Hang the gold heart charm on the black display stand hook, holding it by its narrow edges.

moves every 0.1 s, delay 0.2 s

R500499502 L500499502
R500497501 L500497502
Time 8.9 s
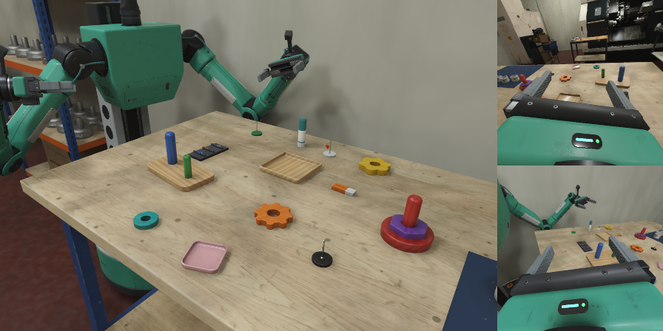C527 R378560489592507539539471413110e290626516 L518560525463508408413530538110e501622630

R500492501e500493499 L500492501e500493499
R500485501e500485500 L500486501e499486499
R499479502e500479500 L500479502e499480500
R499474502e500476497 L500474502e501476499
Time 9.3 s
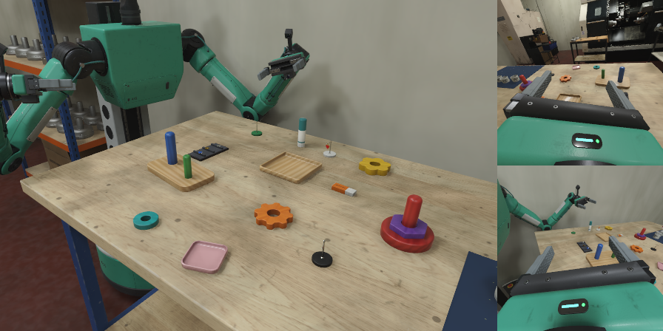C527 R378558489592507539539471413110e290625516 L518558525463508408413530538110e501621630

R500473502e500475496 L500472501e502475498
R500474501e500476496 L500475501e502476499
R500477501e500478498 L500478502e501479500
R500479502e500480500 L500479502e499480500
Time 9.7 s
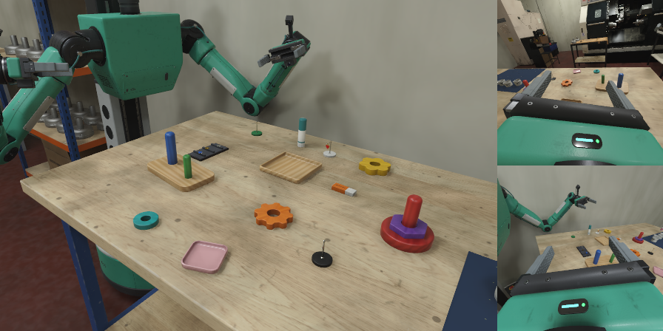C527 R378547489592507539539471413110e290616515 L518547525463508408413530538110e502611629

R500479502e500479500 L500478502e499479499
R500478502e500478499 L499478501e500479499
R500479501e500479499 L499479501e500480500
R500479502e501480499 L500480502e500480500
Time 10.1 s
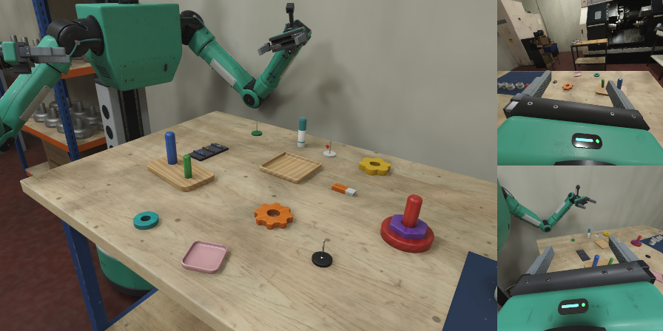C527 R378538489592507539539471413110e290607515 L518538525463508408413530538110e502602629

R500479502e501479499 L500479502e500479499
R500479502e500479500 L500479502e499479499
R499481501e500480502 L500481502e498480500
R499486501e501483504 L500486502e497484501
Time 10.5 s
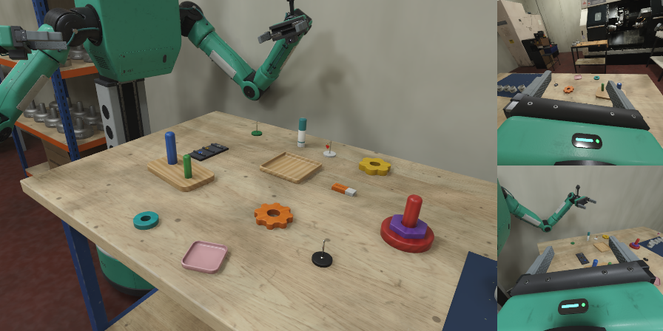C527 R378529489592507539539471413110e290598515 L518530525463508408413530538110e502593629

R500492502 L500493501e498491500
hold
L500499501
R500499501
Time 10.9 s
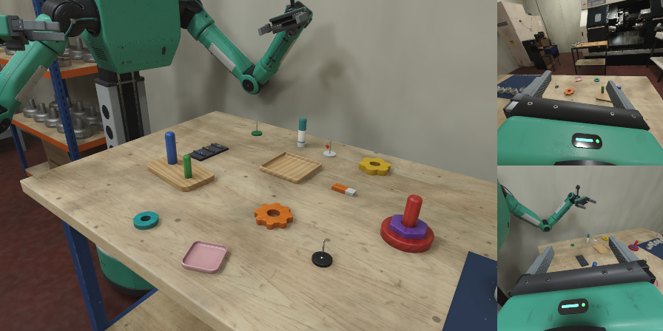C527 R378525490592507539539471413110e290591516 L518525525463508408413530538110e501587630

hold
R500499502500500500460
R503501501500501501460
R509504500501502503460
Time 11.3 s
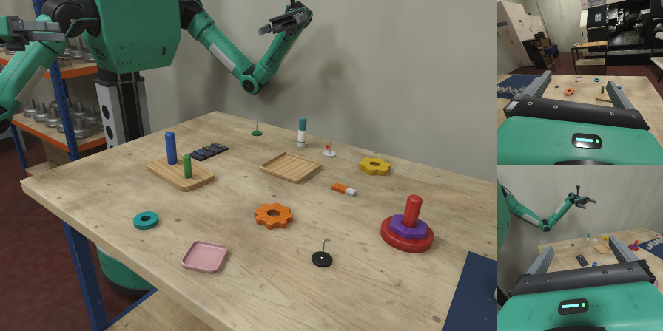C527 R378525489592507539539471413110e290591516 L518525525463508408413530538110e501587630

R517509500502505506460
R525515499503508508462
R532520500504510510500
R536523501504511512500
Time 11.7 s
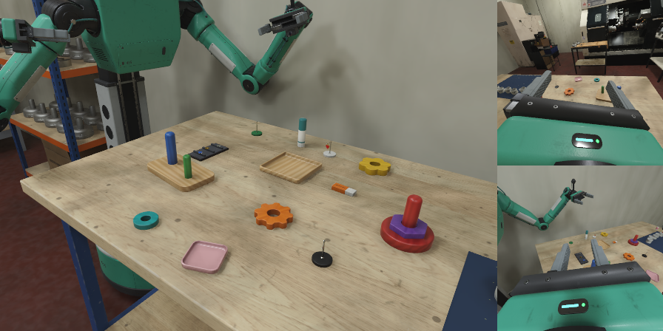C527 R384528489593512535537475410032e289590516 L518525525463508408413530538110e501587630

R537525502505512513500
R537526503505513512500
R537526505505514511500
R536526507504514511500
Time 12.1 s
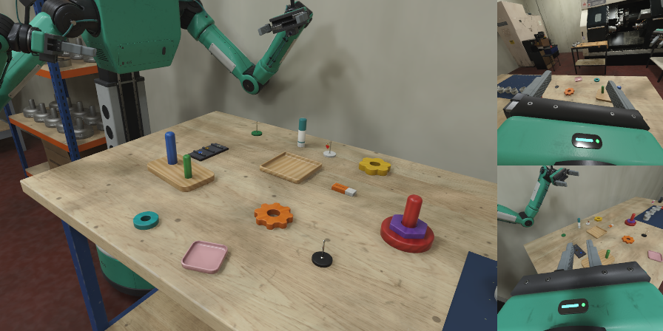C527 R399539489594526521525487404026e285585513 L518525525463508408413530538110e501587630

R535526508504515511500e501472472
R535526509505515510500e512478469
R534527511505515510500e526492469
R533527512504515509500e542512475
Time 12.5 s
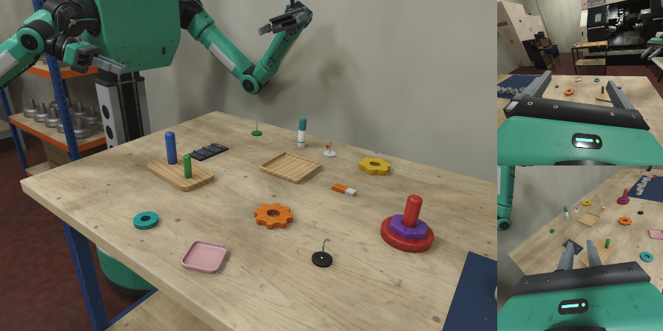C527 R414550492591541504506496400026e283574504 L518525525463508408413530538110e501587630

R532527513504516509500e555530483
R532527514504516508500e563539492
R531527515504516508500
R530527516503517508500
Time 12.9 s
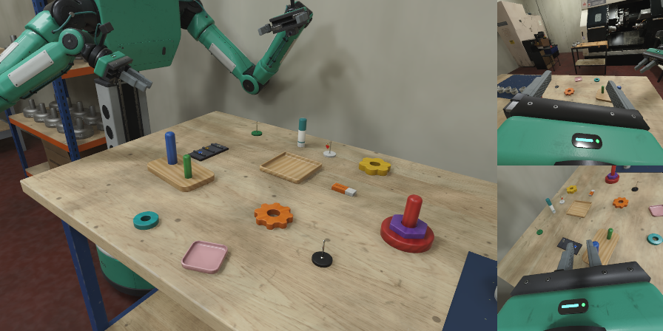C527 R428563496584553487484502401026e299578494 L518525525463508408413530538110e501587630

R528528517503517508500
R527528518503516507500
R523524517502514505500e548519513
R519519515501512504500e532486482
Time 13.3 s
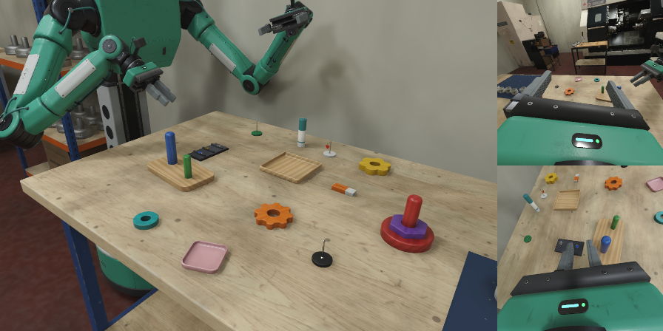C527 R441575503572562471460504408026e326593497 L518525525463508408413530538110e501587630

R516518513501511504500e524452451
R514519510501511504500e529436443
R514522511501512504500e537442456
R514523512501512504500e542458474
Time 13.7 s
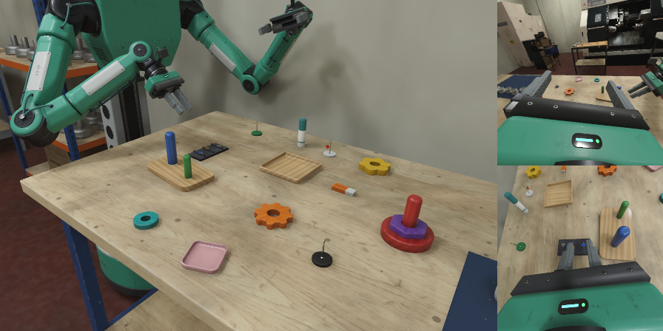C527 R450584509562567460444502417026e342589491 L518525526463508408413530538110e501587630

R514524514501509503500e539472487
R512526516501505501500e532479493
R509524513501502501500e525481495
R505520510e518483495
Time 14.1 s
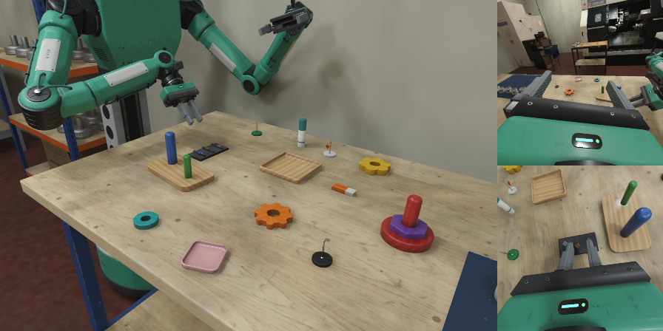C527 R456595514552570451432500427026e359571478 L518525525463508408413530538110e501587630

R502514507e511487496
R499509503500500500500e505491497
R498504502e502495498
hold
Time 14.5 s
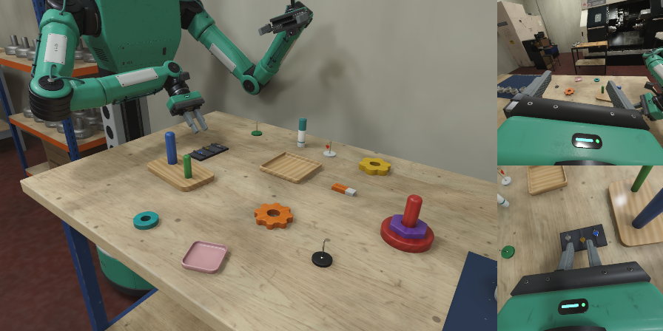C527 R458603518551570451431500428026e367564477 L518525525463508408413530538110e501587630

R499499501
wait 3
R499499501
hold
hold
R501501498
R504505495
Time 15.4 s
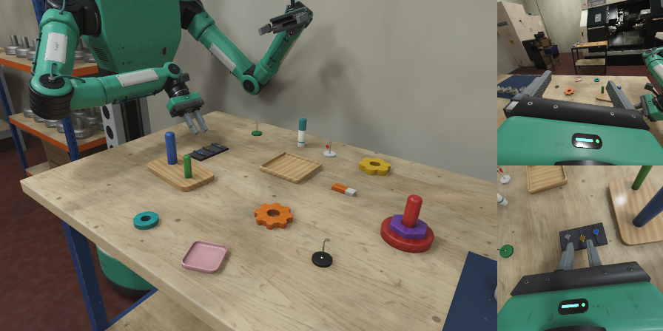C527 R458603518551570451431500428026e368563476 L518525525463508408413530538110e501587630

R507510490500501500500e500498499
R509513488e502495498
R509513489501501499500e502494498
R507513491e503495499
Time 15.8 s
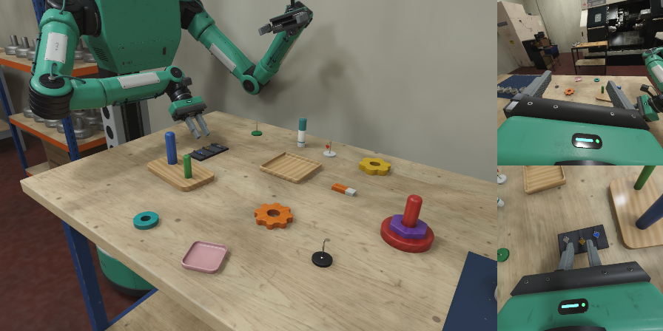C527 R460607515551571451430500428026e367563476 L518525525463508408413530538110e501587630

R504511494e503495499
R503508496500500500500e504496499
R502505498e504496499
R501504499e503498500
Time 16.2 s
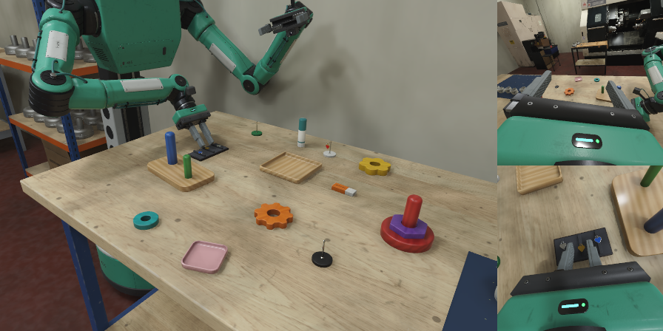C527 R463612511551571451430501429026e369560475 L518525525463508408413530538110e501587630

hold
hold
hold
R499499500500500500497
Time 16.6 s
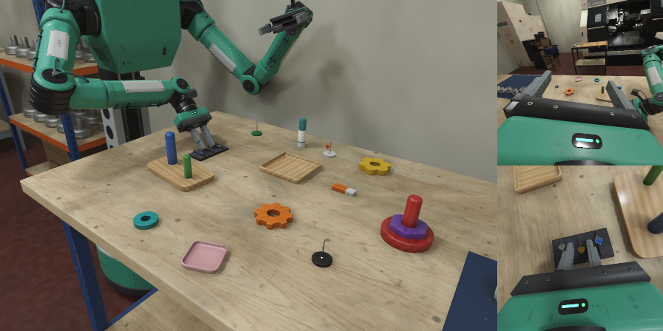C527 R464614511551571451430501429026e370559475 L518525525463508408413530538110e501587630

R499500500500500500496
R499500500
R499500500500500500497
hold
R499499500500500500497
